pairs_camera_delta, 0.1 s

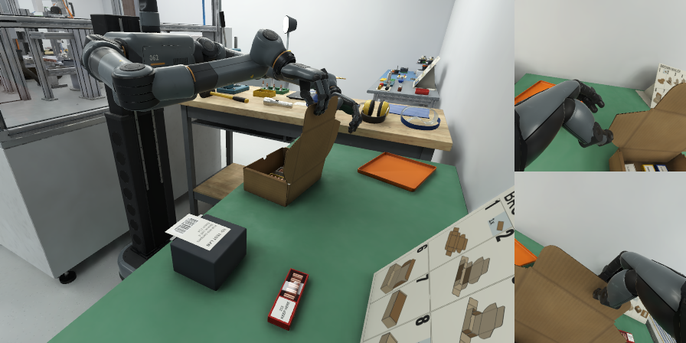R 164 -167 752, 26 93 25, 77 -4 -64, 0, tips 17 39 123, 24 53 124, 6 53 124, -13 54 121. L 290 -166 964, -33 85 -41, -92 -21 32, 47, tips 17 -15 124, 26 -78 124, 6 -78 124, -15 -79 121. Base. Camera 1275, 3 -90 -44

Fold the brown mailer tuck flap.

R: position x=-2 y=-2 z=+1 rotation rx=-0.8 ry=+0.5 rz=-1.1 thumb thumb_x=+5 thumb_y=+33 thumb_z=-17 index index_x=-1 index_y=-18 index_z=-9 middle middle_x=+0 middle_y=-11 middle_z=-6 ring ring_x=+1 ring_y=-6 ring_z=-3 | L: grip=-1 thumb thumb_x=+0 thumb_y=+0 thumb_z=+0 index index_x=+0 index_y=-1 index_z=+0 middle middle_x=+0 middle_y=+0 middle_z=+0 ring ring_x=+0 ring_y=-1 ring_z=+0 | base forward=+0 left=+0 turn_left=+0.0
